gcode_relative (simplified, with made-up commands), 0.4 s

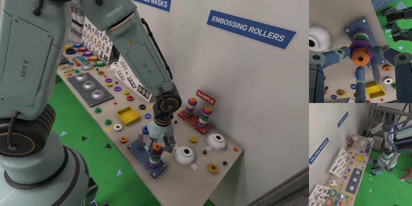R 314 -187 156, 1 -1 -100, -53 85 -1, 43, tips 0 -30 147, 26 15 147, -25 15 147. Base. Camera 24 -400 678, 57 51 -65, 73 -67 11

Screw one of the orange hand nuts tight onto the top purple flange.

G91 G1 X-1.3 Y-0.7 Z1.6 A-0.1 B0.2 C8.7 S43.8
